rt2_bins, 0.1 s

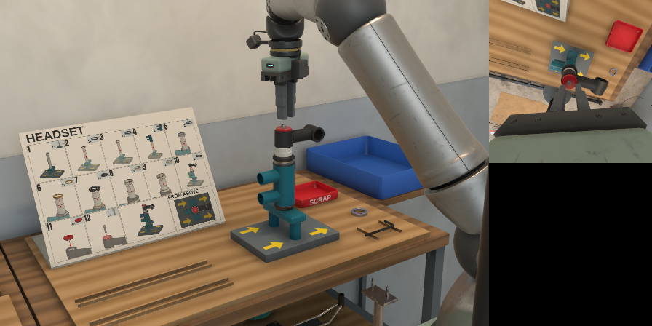R 585 -31 308, 0 0 -100, 36 -93 0, 18. Camera -395 664 581, 82 -49 -30, -52 -85 -3

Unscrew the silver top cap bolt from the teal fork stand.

0 129 129 124 128 128 105 213
